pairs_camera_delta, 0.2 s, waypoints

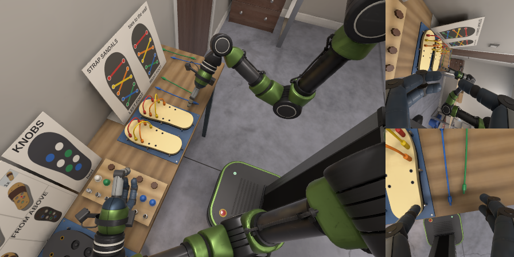R 16 -153 877, -23 39 89, 45 -77 45, 112, tips 0 -66 146, 12 64 147, -12 64 147. L -166 118 527, 4 -65 76, 6 -76 -65, 27, tips 0 23 129, 12 -22 131, -12 -21 131. Base. Camera 1586, 3 -49 -87

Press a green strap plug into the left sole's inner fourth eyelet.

R: position x=-2 y=-6 z=+3 grip=-17 thumb thumb_x=+0 thumb_y=+11 thumb_z=-1 index index_x=+0 index_y=-10 index_z=-1 middle middle_x=+0 middle_y=-10 middle_z=+0 | L: thumb thumb_x=+0 thumb_y=+0 thumb_z=+0 index index_x=+0 index_y=+0 index_z=+0 middle middle_x=+0 middle_y=-1 middle_z=+0 | base forward=+0 left=+0 turn_left=+0.0
